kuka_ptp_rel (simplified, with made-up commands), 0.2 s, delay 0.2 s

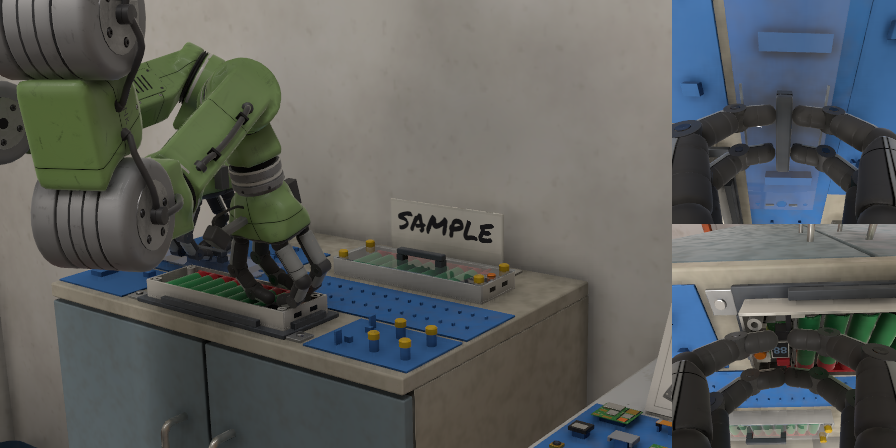R joints -22 -21 21 106 137 115 74, 405 -92 25, 24 0 -97, 1 100 0, 7, tips 18 -12 130, 18 11 131, -18 7 130, -18 -6 130. L joints -6 1 30 68 137 124 -38, 510 156 12, 0 0 -100, 100 -1 0, 11, tips 18 13 130, 18 -14 131, -18 -15 130, -18 13 130. Torso joints 808. Base. Camera -505 -939 427, 74 63 -24, 64 -77 -4

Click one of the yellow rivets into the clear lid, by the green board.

R: PTP_REL {A1 5.21, A2 -1.37, A3 2.32, A4 0.54, A5 2.83, A6 1.61, A7 -16.25}
R: GRIP(14.4)
R: SET_thumb({thumb_x 0.0, thumb_y 0.3, thumb_z 0.0})
R: SET_index({index_x 0.0, index_y 1.4, index_z -0.1})
R: SET_middle({middle_x 0.0, middle_y 5.5, middle_z 0.0})
R: SET_ring({ring_x 0.0, ring_y -6.4, ring_z 0.5})
L: PTP_REL {A1 -0.02, A2 0.07, A3 -0.05, A4 -0.06, A5 0.02, A6 -0.04, A7 0.04}
L: GRIP(4.2)
L: SET_thumb({thumb_x 0.0, thumb_y -0.8, thumb_z -2.5})
L: SET_index({index_x 0.0, index_y 8.7, index_z -5.3})
L: SET_middle({middle_x 0.0, middle_y 3.3, middle_z -3.6})
L: SET_ring({ring_x 0.0, ring_y -4.4, ring_z -4.4})
